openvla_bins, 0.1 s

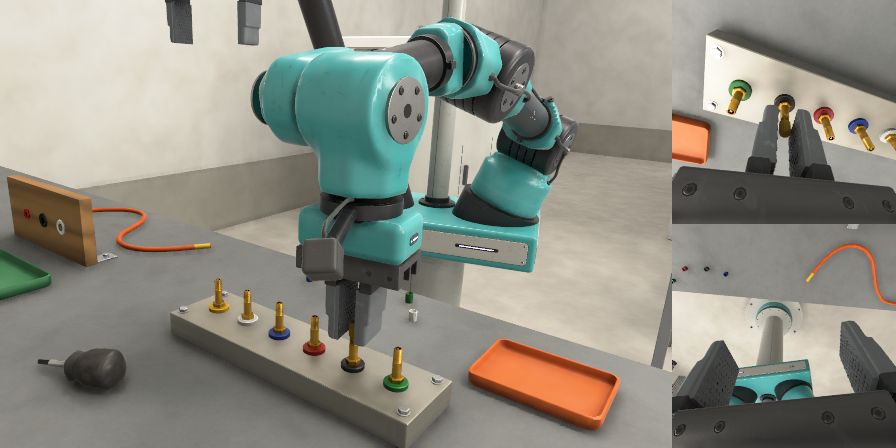R -163 -254 718, -3 96 28, -93 -13 34, 94. L 17 87 478, -3 96 29, -88 -16 44, 14. Camera 288, 3 -96 -28

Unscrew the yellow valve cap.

128 128 128 128 128 128 255 128 128 128 128 128 128 25
